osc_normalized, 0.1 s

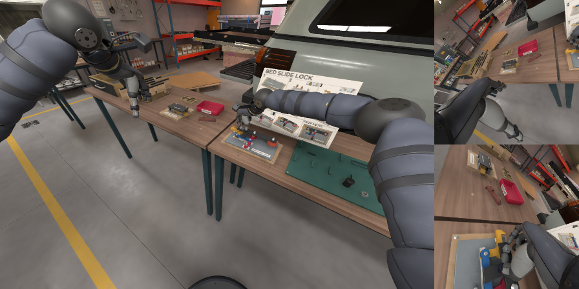R 722 -162 40, -1 0 -100, 96 27 -1, 12, tips 17 28 106, 17 66 108, 6 43 74, -10 40 66, -21 39 60. L 573 205 249, 0 0 -100, -100 0 0, 96, tips 15 12 123, 21 -106 124, 4 -106 125, -13 -107 122, -28 -104 102. Base. Camera 134 -4 453, 75 -5 -66, -6 -100 0

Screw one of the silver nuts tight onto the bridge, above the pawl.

[0.003, -0.003, -0.004, 0.005, -0.005, 0.129, 0.74, 0.000, 0.000, 0.000, 0.000, 0.000, 0.000, 0.000, 0.000, 0.000, 0.000, 0.000, 0.000, 0.000, 0.000, 0.000, -0.001, -0.003, -0.001, 0.000, 0.000, 0.000, -1.00, 0.000, 0.000, 0.000, 0.000, 0.000, 0.000, 0.000, 0.000, 0.000, 0.000, 0.000, 0.000, 0.000, 0.000, 0.000, 0.000, 0.000, 0.000]
